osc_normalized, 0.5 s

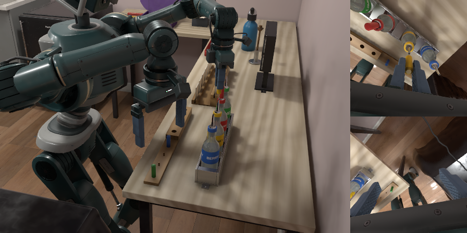R 402 -389 344, 0 0 -100, -50 -86 0, 110. L 473 18 289, 0 0 -100, 41 -91 0, 13. Base. Camera 604 -1051 773, -22 84 -49, 97 26 2

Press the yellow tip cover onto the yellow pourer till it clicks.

[0.000, 0.000, 0.000, 0.000, 0.000, 0.000, -1.00, 0.009, -0.005, -0.107, 0.000, 0.000, 0.000, 1.00, 0.000, 0.000, 0.000]
